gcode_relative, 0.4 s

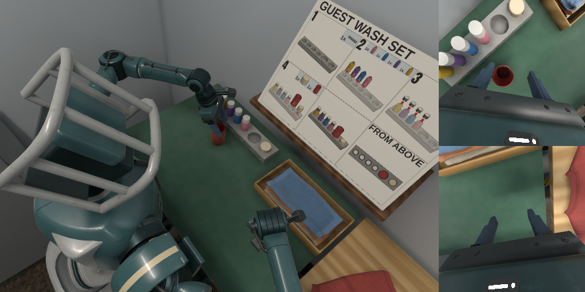R 328 -274 121, 17 0 -99, 0 -100 0, 64. L 490 135 118, 24 -32 -92, -81 -59 0, 71. Base. Camera 41 -383 939, 38 45 -81, 79 -61 4

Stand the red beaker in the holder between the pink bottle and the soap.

T2 G91 G1 X1.8 Y19.8 Z-8.6 A2.5 B1.7 C-5.7 S71.1
